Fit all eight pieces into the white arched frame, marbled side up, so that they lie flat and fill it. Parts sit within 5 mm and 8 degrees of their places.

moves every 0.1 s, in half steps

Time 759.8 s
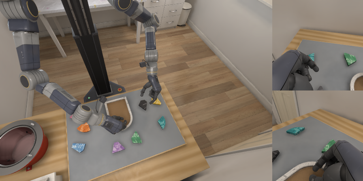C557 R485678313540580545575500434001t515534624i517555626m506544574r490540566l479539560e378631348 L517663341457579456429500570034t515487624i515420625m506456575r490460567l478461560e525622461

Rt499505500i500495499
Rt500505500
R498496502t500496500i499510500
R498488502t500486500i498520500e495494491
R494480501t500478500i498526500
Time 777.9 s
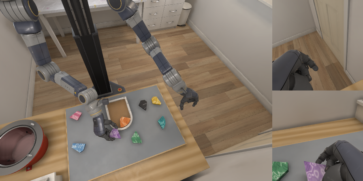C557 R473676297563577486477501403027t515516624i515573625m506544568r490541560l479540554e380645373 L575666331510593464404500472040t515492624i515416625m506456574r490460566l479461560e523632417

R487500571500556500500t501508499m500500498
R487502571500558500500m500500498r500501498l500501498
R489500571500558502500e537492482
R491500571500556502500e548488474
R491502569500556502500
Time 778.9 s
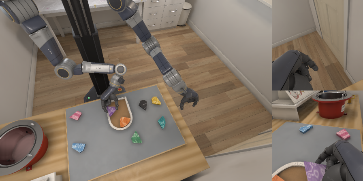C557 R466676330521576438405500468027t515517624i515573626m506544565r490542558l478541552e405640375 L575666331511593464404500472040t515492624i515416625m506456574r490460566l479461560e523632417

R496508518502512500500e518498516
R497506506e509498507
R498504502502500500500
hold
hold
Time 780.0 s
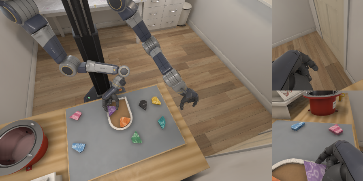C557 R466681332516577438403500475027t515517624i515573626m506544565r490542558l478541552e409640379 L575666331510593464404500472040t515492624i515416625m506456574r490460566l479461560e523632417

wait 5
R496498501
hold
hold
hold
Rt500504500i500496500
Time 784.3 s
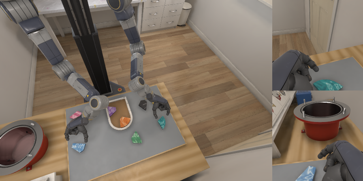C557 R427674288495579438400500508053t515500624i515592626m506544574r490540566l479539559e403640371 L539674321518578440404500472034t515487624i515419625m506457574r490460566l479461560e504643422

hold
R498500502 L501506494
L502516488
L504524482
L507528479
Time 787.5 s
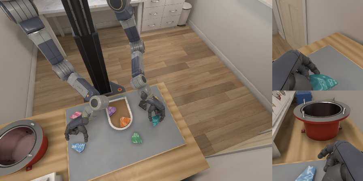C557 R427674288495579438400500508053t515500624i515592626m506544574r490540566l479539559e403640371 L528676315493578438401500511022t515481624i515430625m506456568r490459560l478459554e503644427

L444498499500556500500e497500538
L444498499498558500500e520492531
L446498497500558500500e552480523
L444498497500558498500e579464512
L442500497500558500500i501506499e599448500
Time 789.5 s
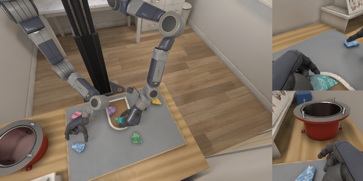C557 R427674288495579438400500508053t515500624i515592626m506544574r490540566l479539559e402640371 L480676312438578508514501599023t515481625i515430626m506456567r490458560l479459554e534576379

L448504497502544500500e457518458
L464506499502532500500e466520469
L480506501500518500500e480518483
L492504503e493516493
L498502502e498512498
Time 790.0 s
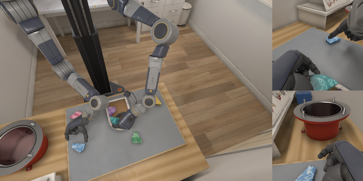C557 R427674288495579438400500508053t515500624i515592626m506544574r490540566l479539559e402640371 L473677312441578521534500594023t515481625i515430626m506456567r490458560l479459554e527580373

L500500502500500500500e500504502
hold
hold
L498502502494500501500t501494499m500500501r500500501
L498504504488500502500e518526520
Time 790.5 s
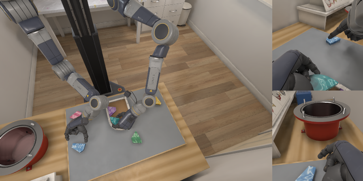C557 R427674287495579438400500508053t515500624i515592626m506544574r490540566l479539559e402640371 L473678312441578519534503594023t516481625i515430626m506456568r490458560l479459554e528581373

L499504504485500504500
L499504504487500504500e517536524
L500508502492500503500
L498512502
L498510502e499520506
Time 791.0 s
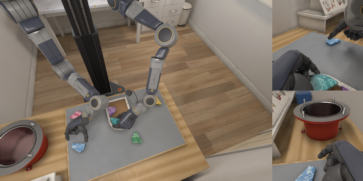C557 R427674288495579438400500508053t515500624i515592626m506544574r490540566l479539559e402640371 L473681312439578513534511593023t516480625i515429626m506456568r490458560l479459554e532589379

L496506501e501518506
L500504502
hold
hold
hold
Lt501496499i500504499
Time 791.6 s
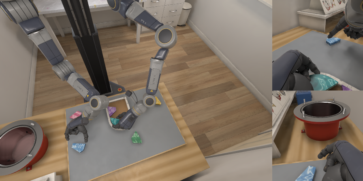C557 R427674288495579438400500508053t515500624i515592626m506544574r490540566l479539559e403640371 L474682313439578513534511593023t516481625i515429626m506456568r490458560l479459554e532591380

Lt500499500i500501500
Lt500501500i500499500
Lt500502500i500498500
Lt500503500i500497500
Lt500505500i500493500m500500501r500500501l500500501
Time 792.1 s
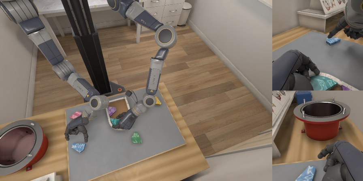C557 R427674288495579438400500508053t515500624i515592626m506544574r490540566l479539559e403640371 L474681312439578513534511593026t516483625i515427626m506456568r490458560l479459554e532591380

Lt499503500m500500503r500500502l500500502
Lm500500504
Lm500500504r500500502l500500502
Lt500499500m500500503r500500502
Ll500500502
Lr500500502
Ll500501501
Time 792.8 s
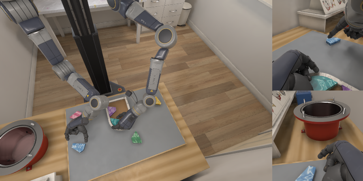C557 R427674288495579438400500508053t515500624i515592626m506544574r490540566l479539559e403640371 L474681312439578513534511593031t515485625i515421626m506456574r490459565l478460559e532591380

Lr500501501
hold
R498500500 L498496502t500504500i500496500r500501501l501501501
R497506496 L498488502t500505500
R495516489 L500478502e507490505
R496524481 L502466502500496500500e516484514
R497530477 L506458503500492500500i500499500e522474519
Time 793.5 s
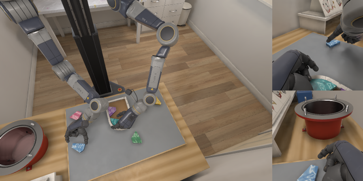C557 R427678285495579438400500508053t515500624i515592626m506544574r490540566l479539559e403639370 L474677313438578512533511594037t515489625i515418626m506456574r490460566l479461560e535588382

R496532481 L519466506500480498500
R496530487 L533482508502466498500
R497522494 L545490512502456498500
R498514498 L549492514501450496500
L551492515502446496500
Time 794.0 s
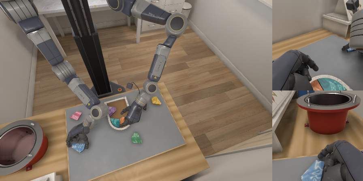C557 R427685281495579438400500508053t515500624i515592626m506544574r490540566l479539559e405638367 L484672314439579493501510600038t515490625i515417626m506456574r490460566l479461560e545587397

L549492512502446498500
L549492512502448496500
L549492512502448496500
R498500502 L549492512504446499500
L549492512504446499500
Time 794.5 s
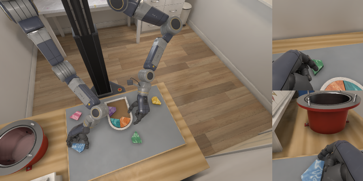C557 R427685281495579438400500508053t515500624i515592626m506544574r490540566l479539559e405638367 L498670316451581467452507588038t515490625i515417626m506456574r490460566l479461560e546605421

L549492510504446499500
L549492510504446499500e462564531
L547492510504446499500e462554515
L547492508504448499500e461548503
L547492508504448499500e463542491
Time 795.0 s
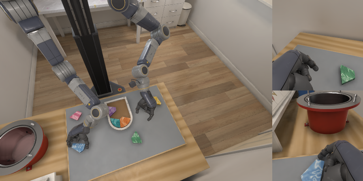C557 R427685281495579438400500508053t515500624i515592626m506544574r490540566l479539559e405638367 L513668318473582450416505554038t515490625i515417626m506456574r490460566l479461560e535622430

L547492508504446501500e466536482
L545492508504446501500e469530472
L547492508504446501500e472524464
L547492508504446501500e477518457
L547492508504446501500e482512451
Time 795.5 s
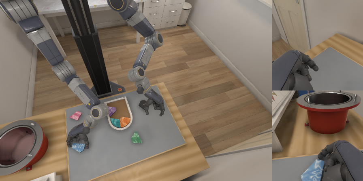C557 R427685281495579438400500508053t515500624i515592626m506544574r490540566l479539559e405638367 L528666320499584446400502506038t515490625i515417626m506456574r490460566l479461560e527629423

L547490508502446502500e485504448
L545490508502448502500e489498446
L544492506502452502500e491492446
L538492505502458502500e494490451
L524494505502470502500
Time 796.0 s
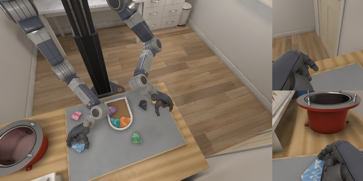C557 R427685281495579438400500508053t515500624i515592626m506544574r490540566l479539559e405638367 L541664322521585452408500460038t515490625i515417626m506456574r490460566l479461560e525629410

L512496504500484500500
hold
hold
hold
Rt500505500i500497500
hold
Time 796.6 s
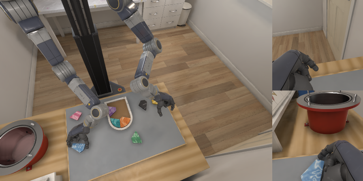C557 R427685281495579438400500508051t515501624i515592626m506544574r490540566l479539559e405638367 L543664322524585454411500454038t515490625i515417626m506456574r490460566l479461560e524629408

Rt500505500i500497500
Rt500505500i500497500
Rt500505500i500497500
Rt500505500i500497500
Rt500504500i500497500
Rt500504500i500497500
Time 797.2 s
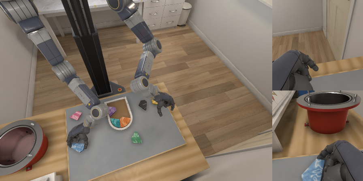C557 R427685281495579438400500508040t515510624i515586626m506544574r490540566l479539559e405638367 L543664322524585454411500454038t515490625i515417626m506456574r490460566l479461560e524629408

Rt500502500i500499500
Rt500506500i500494500m500500497r500501498l500501498
R498492502r500500497l501500497
R498482502t500507500i500493500m500500497l501500497
R499468504t500507500m500500497r500500497l501500498
R503454508500498500500m500500497r500500497l500500498
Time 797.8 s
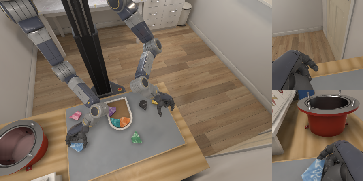C557 R427680282495579438400500508039t515510625i515586626m506544570r491540562l479539556e404638368 L543664322524585454411500454038t515490625i515417626m506456574r490460566l479461560e524629408

R515456528500494500500m500500497l500500498
R529474554500490500500m500500497r500500497l500501498
R544492580500488500500 L500498502
R556498596498486500500m500500497r499501498l500501499
R562498603498484500500
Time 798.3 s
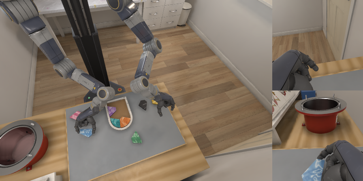C557 R438676301502578438400500497039t515510625i515586626m506544565r490540559l479540553e402642376 L543664322524585454411500454038t515490625i515417626m506456574r490460566l479461560e524629408

R561498605500482500500
R561500605500482500500m500501499r500501499l500501499
R561502605500484500500
R563500603500484500500
R562498603502482500500e524496535
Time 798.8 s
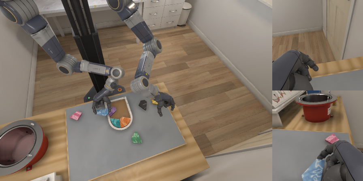C557 R456676329512578439402500481040t515511625i515586626m506545564r490541558l478541552e403643384 L543664322524585454411500454038t515490625i515417626m506456574r490460566l479461560e524629408

R555500592502484498500e524496545
R541504572500488498500e523496543
R525506543500492500500e516496530
R510508519e510498517
R501506506e505498509
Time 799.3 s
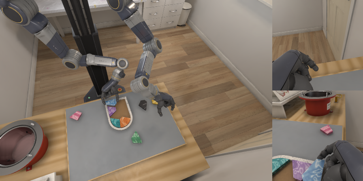C557 R464677343517579440404500473040t515511625i515586626m506545564r490541558l478541552e407642393 L543664322524585454411500454038t515490625i515417626m506456574r490460566l479461560e524628408

hold
hold
hold
R502504500497502506500
R506510501494502513500e529488510
R506512501495500509500
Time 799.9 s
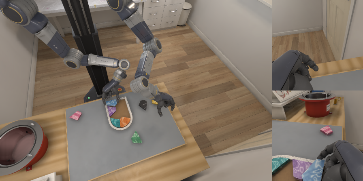C557 R465679343512578439404495474040t515511625i515586626m506545564r490541558l478541552e410641395 L543664322524585454411500454038t515490625i515417626m506456574r490460566l479461560e524628408

R502512502
R496512499
R496510501
hold
hold
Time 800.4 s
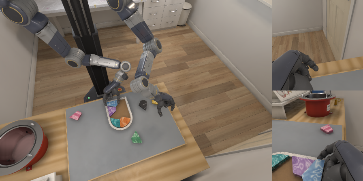C557 R466681343512578438404494474040t515511625i515586626m506545564r490541558l478541552e411641395 L543664322524585454411500454038t515490625i515417626m506456574r490460566l479461560e524628408

L498498502
hold
Rt501505500i501495500r500501499
Rt500502500i500498500r500501500
Rt500499500i500501500r500499500
Rt500498500i500502500r500499500
Rt500497500i500503500
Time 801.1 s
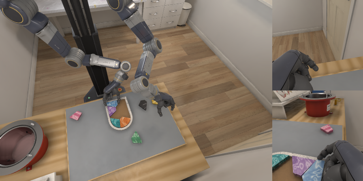C557 R466681343512578438404494474042t515509625i515588626m506545564r490541558l478541552e411641395 L543664322524585454411500454038t515490625i515417626m506456574r490460566l479461560e524628408

Rt500497500
Rt500496500m500499505r500500502l500499502
Rm500499507r500501504l501497503
Rt500497500m500499507r500499506l500498505
Rm500500505
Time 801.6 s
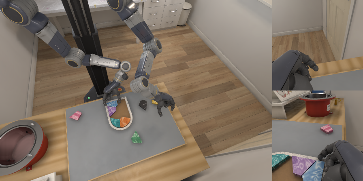C557 R466681343512578438404494474047t515504625i515589626m506543571r490541563l478539556e411641395 L543664322524585454411500454038t515490625i515417626m506456574r490460566l479461560e524628408

Rm500500503r500498503l500500503
Rm500500502r500500502
Rr500500502l501500502
R498498500m500500501
R498490500
R496478499
R492464497500498500500e495502507
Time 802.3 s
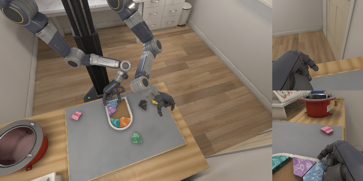C557 R466679343512578438404494474047t515504625i515589626m506543574r490540566l479539559e411641395 L543664322524585454411500454038t515490625i515417626m506456574r490460566l479461560e524628408

R485456488500494500500e485506510
R466466465500482498500e452520500
R445480443500470498500
R425486422500462498500
R419484411502456496500
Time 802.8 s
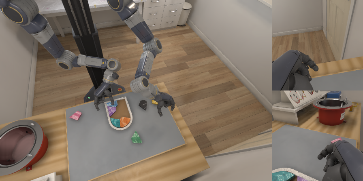C557 R455672330525578443411495454048t515504625i515589626m506543574r490540566l479539559e394646395 L543664322524585454411500454038t515490625i515417626m506456574r490460566l479461560e524628408

R417484409502454496500
R417484409500454498500 L498498502
R417484409500454498500 L492500499
R419484409502454496500 L481502492
R424486414502458496500 L453508474
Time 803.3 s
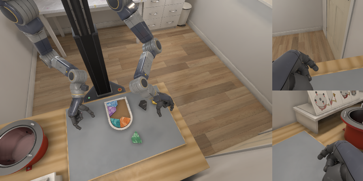C557 R434668306548579462439499421048t515504625i515589626m506543574r490540566l479539559e371647400 L541664321524585454411500454038t515490625i515417626m506456574r490460566l479461560e524629407

R433486423500464498500 L427514458e473494440
R454490448500476498500 L410518450e463488427
R475494473500486498500 L400520445e450486421
R491498491 L396520442500500500500e440484420
L398520447e431482421
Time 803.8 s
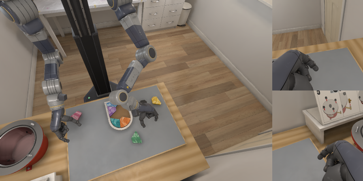C557 R424666294555579473456500410048t515504625i515589626m506543574r490540566l479539559e375648401 L517669307524586454411500454038t515490625i515417626m506456574r490460566l479461560e512626388

L406518450e430478431
L417516455e431478441
R500500502 L443512471e450484461
L470506486
L490502497
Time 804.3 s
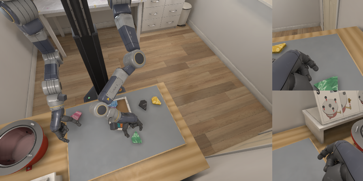C557 R424666294555579473456500410048t515504625i515589626m506543574r490540566l479539559e375648401 L499673297525586454411501454038t515490625i515417626m506456574r490460566l479461560e497621375

hold
hold
L500498502
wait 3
R502498502
hold
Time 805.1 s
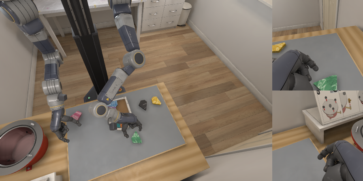C557 R424666294555579473456500410048t515504625i515589626m506543574r490540566l479539559e375648401 L499674296524586454411500454038t515490625i515417626m506456574r490460566l479461560e497621375

hold
hold
L502508498
L507518493
L510526487
L510532485
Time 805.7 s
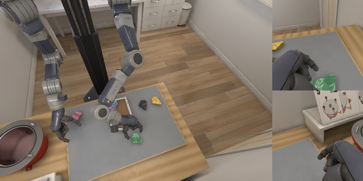C557 R424666294555579473456500410048t515504625i515589626m506543574r490540566l479539559e375648401 L500677294524586454411500454038t515490625i515417626m506456574r490460566l479461560e495621374

R500500502 L508534487
L505532491
L504524497
L502514500
L500506502
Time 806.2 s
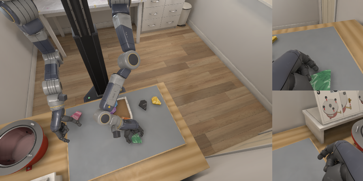C557 R424666294555579473456500410048t515504625i515589626m506543574r490540566l479539559e375648401 L501685292524586454411500454038t515490625i515417626m506456574r490460566l479461560e490620372

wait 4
L503500504t499500500
hold
Lt499499500
hold
hold
Lt499495500i500505500
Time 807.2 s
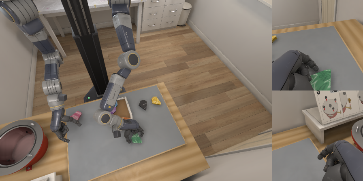C557 R424666294555579473456500410048t515504625i515589626m506543574r490540566l479539559e375648401 L502685292524586454411500454039t516491625i515417626m506456574r490460566l479461560e491620372

hold
hold
Li500505500
Lt499496500i500505500
Li500506500
Lt499496500i500506500
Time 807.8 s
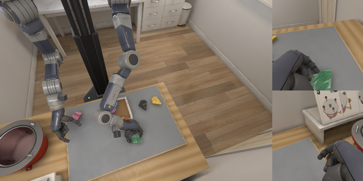C557 R424666294555579473456500410048t515504625i515589626m506543574r490540566l479539559e375648401 L502685292524586454411500454033t516488625i515425626m506456574r490460566l479461560e491620372

Lt500495500i500506500
Li500506500
L500500502t499495500i500507500
Lt499499499i500503499
Lt500495499i501507498r500500499l500500499
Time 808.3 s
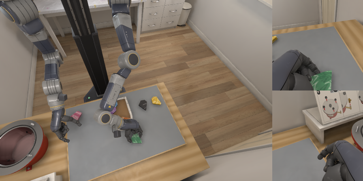C557 R424666294555579473456500410048t515504625i515589626m506543574r490540566l479539559e375648401 L502685292524586454411500454028t516486625i515428626m506456574r490460566l479461560e491620372

Lt500492499i501510498m500500497r500500497l500500497
Li501509498l501500497
L500494502m500500497r500500497
L500486502m500500497r500500497l501499497
L500470502t500495499i500505499m500500497l500500498
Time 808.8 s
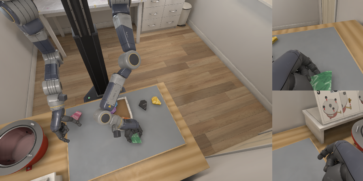C557 R424666294555579473456500410048t515504625i515589626m506543574r490540566l479539559e375648401 L502683292524586454411500454027t515486624i515430625m507456569r491460562l480461555e491620372

L497454506i500504499m500500497r499499498l500499498
L493454523500502500500
L484472546500508500500l500499500e540520531
L475488571500512500500
L466496592500514500500
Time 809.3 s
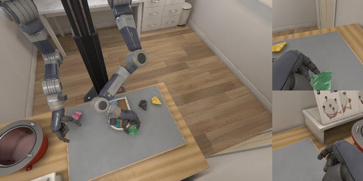C557 R424666294555579473456500410048t515504625i515589626m506543574r490540566l479539559e375648401 L497676304521586453408500460028t515485624i515429625m507456567r490459560l479460555e501625380

L461500604500516500500t501494500i501506499
L458500606498518500500t501493500i501507499r500499499l500500499
L464502590498516500500t501492500i501508499m500500499r500499498e497550584
L474504565500510500500m500500498l500499498e483542570
L485506538500506500500t500492499r500499498e480528548
